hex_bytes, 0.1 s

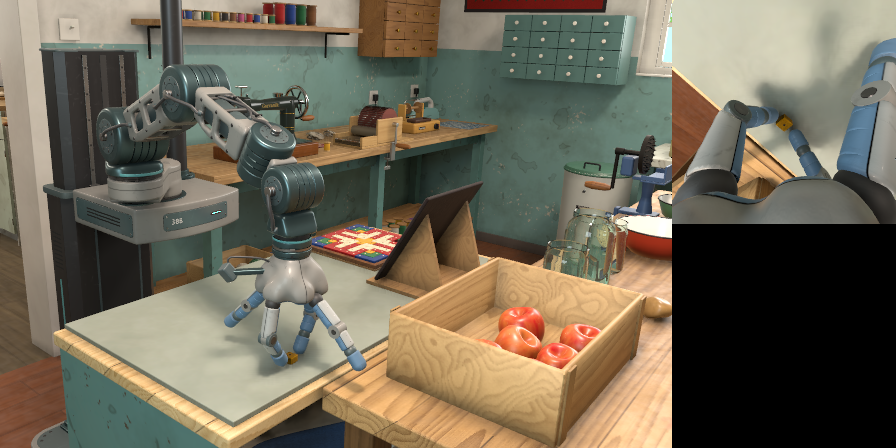R -56 475 916, 0 100 0, 54 0 84, 28, tips 0 -24 157, 124 0 138, 0 23 158, -124 0 138. Base. Camera 507, 1 28 96, 100 -3 0

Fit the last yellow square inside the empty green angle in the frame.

800800800800800800E40800800800800800800800800800800800800800800800
